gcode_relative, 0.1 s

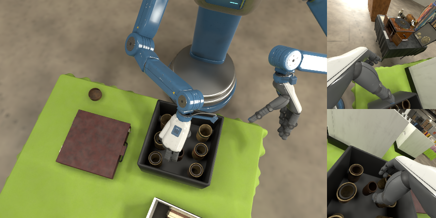R 835 -27 187, 3 6 -100, 97 -26 1, 79, tips 21 17 177, 34 116 178, 9 117 178, -14 57 94, -30 56 85. L 696 299 358, 69 -30 -66, -4 -92 38, 136, tips 21 16 175, 30 -148 177, 6 -149 178, -18 -150 173, -40 -147 146. Camera 1096 -22 1298, -35 -10 -93, -28 96 0

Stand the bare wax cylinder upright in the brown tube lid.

T1 G91 G1 X2.1 Y3.3 Z-11.1
